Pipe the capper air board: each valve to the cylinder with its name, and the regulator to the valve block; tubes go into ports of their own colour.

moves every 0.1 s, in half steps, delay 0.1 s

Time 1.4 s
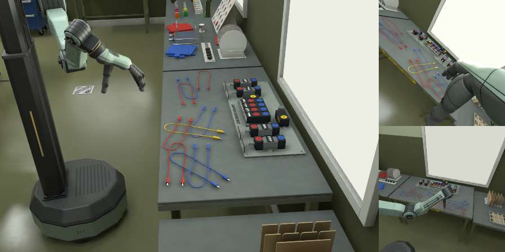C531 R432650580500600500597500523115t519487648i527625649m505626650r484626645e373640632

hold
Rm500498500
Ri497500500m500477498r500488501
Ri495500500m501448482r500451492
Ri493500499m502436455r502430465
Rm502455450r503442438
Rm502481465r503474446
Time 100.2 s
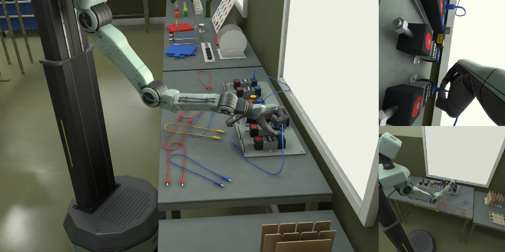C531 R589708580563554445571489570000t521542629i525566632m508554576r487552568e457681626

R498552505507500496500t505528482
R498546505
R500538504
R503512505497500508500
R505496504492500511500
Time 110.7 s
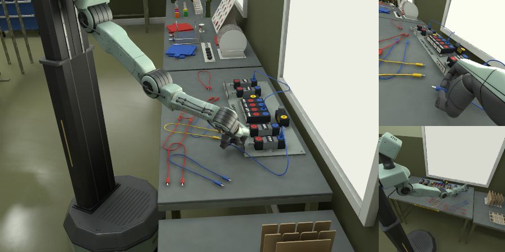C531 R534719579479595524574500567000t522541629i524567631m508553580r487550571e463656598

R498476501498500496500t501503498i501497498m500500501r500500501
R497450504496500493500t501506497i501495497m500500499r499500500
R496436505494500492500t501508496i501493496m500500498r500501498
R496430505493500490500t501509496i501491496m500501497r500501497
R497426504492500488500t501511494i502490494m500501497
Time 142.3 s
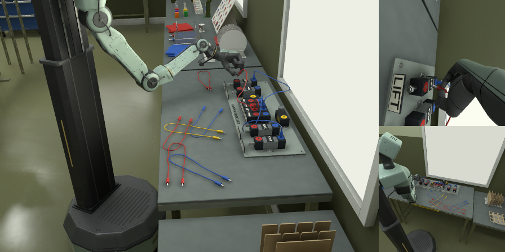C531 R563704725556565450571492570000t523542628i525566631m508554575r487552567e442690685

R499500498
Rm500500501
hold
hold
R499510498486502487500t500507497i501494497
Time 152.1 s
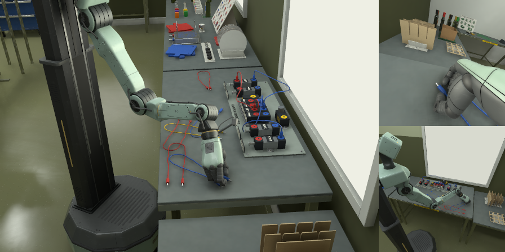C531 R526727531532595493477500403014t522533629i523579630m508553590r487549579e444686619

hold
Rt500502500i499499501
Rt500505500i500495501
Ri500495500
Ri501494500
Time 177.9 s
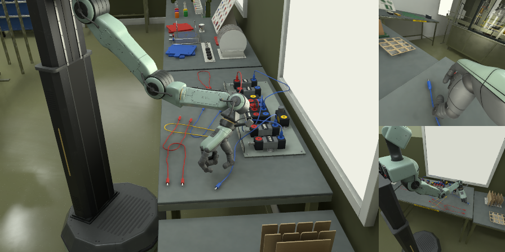C531 R519717533512595470406501466023t522527629i522586630m508553589r487548579e464660604

hold
hold
hold
R499498498
hold
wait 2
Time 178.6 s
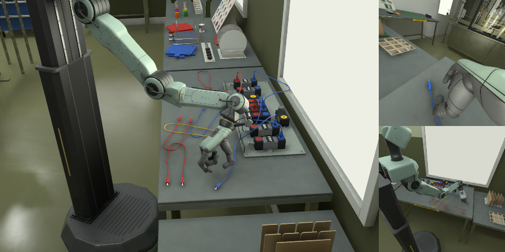C531 R519717533512595470406501466023t522527629i522586630m508553589r487548579e464660604

R506516481
R510532463500502500500
R510536463
R508534476
R506530486500496500500t500502500i500498500
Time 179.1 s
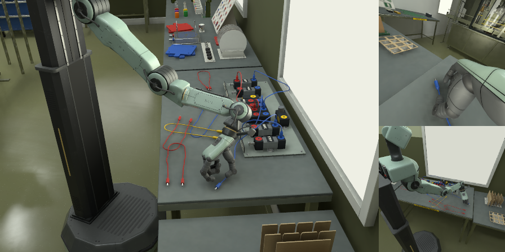C531 R521724526511595470406501467023t522527629i522586630m508553589r487548579e469653599

R519514484500484500500t500503499
R528502477500472500500t501500500i500500501
R535498476500468500500t500502500i500498500
R537502479499468498500t501504499i501495498m500500499r500501499
R538500483499468498500t500499500i500499500m500500501r500501500
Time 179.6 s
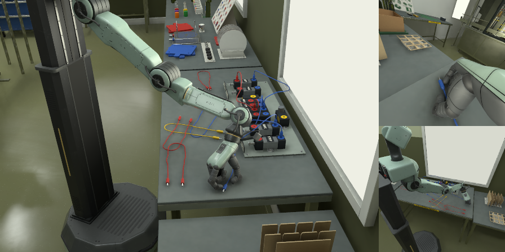C531 R529727520518595473416501446018t522530628i523583630m508553589r487548579e471648597

R537500488500468500500t500501501i500498501r500500501
R539498493499468498500t500503501i500497501m500500501
R540500495499468498500
R540500500499468498500i500499500
R542498503499470498500t500505498i501494498m500500498r500500498
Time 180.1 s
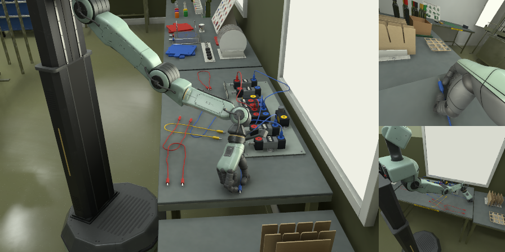C531 R539727519525595479434501425014t523533629i523579630m508553590r487548580e471649597

R540500509499470498500t499500500i500499500m500500499r500500499
R534500510500472500500t500501499i501498499
R519500506500484500500t500499501i500502501m500500501r500500501
hold
hold
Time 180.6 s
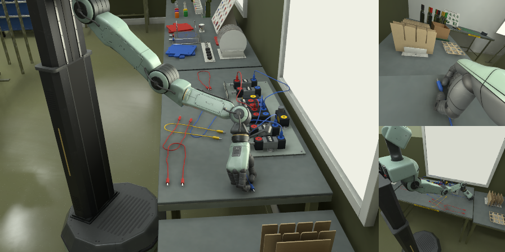C531 R548727521529595485452501412011t522535628i524577630m508552589r487548579e470651598

hold
hold
R500498500
R500486500
R498474501
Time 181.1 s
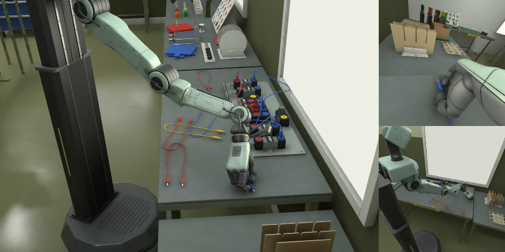C531 R548726520529595485452501412011t522535629i524578631m508553590r487548580e470651598

R486468507
R473470514
R470474515
R477480512
R486490507
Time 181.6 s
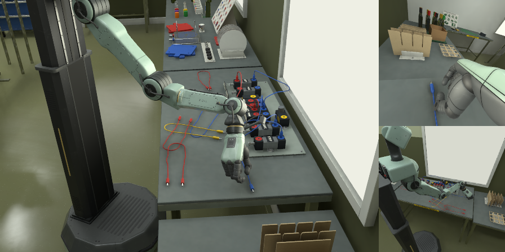C531 R542718523529594485452501412011t523535629i524578631m508553590r487548580e461662603

hold
hold
hold
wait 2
R501498506500502500500t500497500i499503500
R503496510500506500500t500493501i499506500
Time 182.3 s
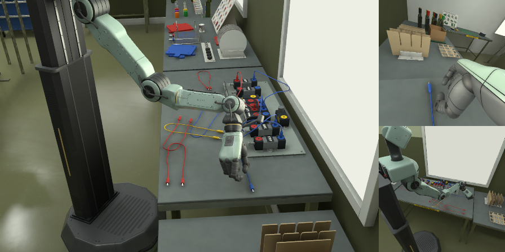C531 R541717524529594485452501412011t523535629i524578631m508553590r487548580e461662603

R503496510500508500500t500492501i499507500
R502498508500508500500t500495500
R502500508t500498499
R503498505
hold
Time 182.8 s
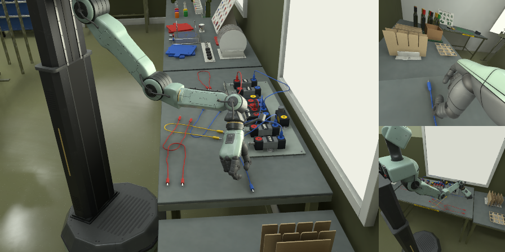C531 R542717526528594483447501415023t522527629i522586631m508553590r487548580e462661604

hold
hold
R514514493
R528528484
R531532482
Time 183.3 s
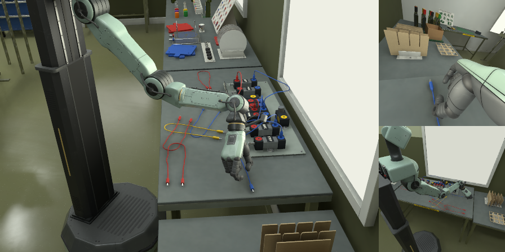C531 R544719525528594483447501415023t522527629i522586631m508553590r487548580e464660604

R520534487
R511532495500496500500t500502500i500498500
R520520499500486500500i500498499
R536504500499474498500t500506499i501494498m500500497r500500498
R543500501499470498500t500502500i501497500m499500500r499500500
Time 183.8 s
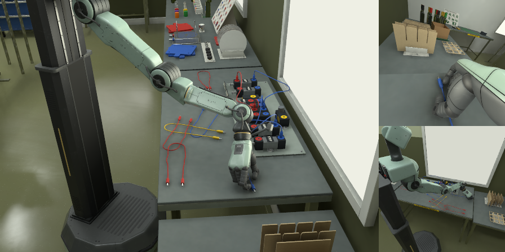C531 R552726523530594486456501410019t523529628i523583630m508553589r487548579e472649599

R543498505500468500500t500502500i500497500m500499500r500501500
R540498509500468500500t500509497i501491497m500500498r500501498
R536500513499468498500t499500500i500498500m500500501r500500501
R533500517499468498500t500500501i500501501
R533500521500470500500t500500501i500499501m500501500r500499500
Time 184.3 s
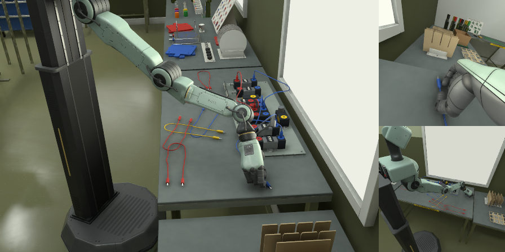C531 R563726526532594495485500401012t522533628i524578629m508552589r486549580e472649599

R534500523500470500500t500499501i500500501m500500501r501500500
R532500527500468500500t500501500
R527502531502468499500m500500501r500500501
R523504531501470497500
R512504519499482498500
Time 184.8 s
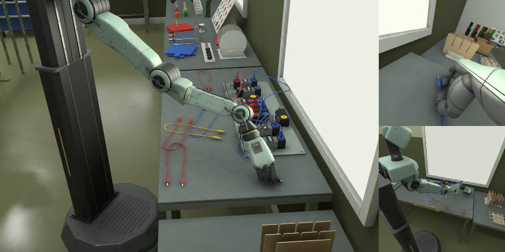C531 R571726533532595504512500401011t522535629i524578630m508552590r487548580e471650599

hold
Rt500499501
hold
Rt500499501
Rt500498501
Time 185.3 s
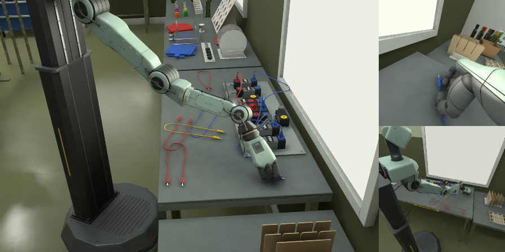C531 R571726535532594505517500401011t522535628i524578630m508552589r487548580e470652600

hold
hold
R501502502
R501500502
R501488502
